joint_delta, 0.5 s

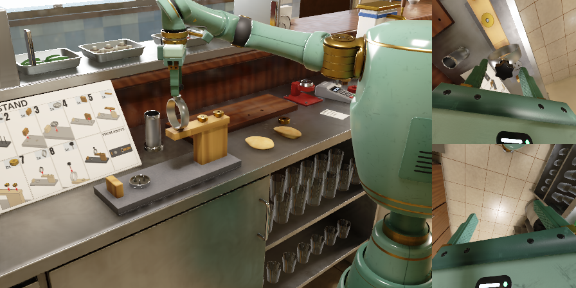R joints 4 137 5 126 154 -78 63, 335 -339 1183, 0 0 -100, 22 98 0, 110. L joints 101 60 64 94 29 143 68, -46 665 1178, 0 0 -100, -99 -15 0, 62. Torso joints 379. Base. Camera -1147 356 1557, 89 16 -43, 18 -98 1

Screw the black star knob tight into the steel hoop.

R499500500500499501500500 L508497499499506486595454 B500500500
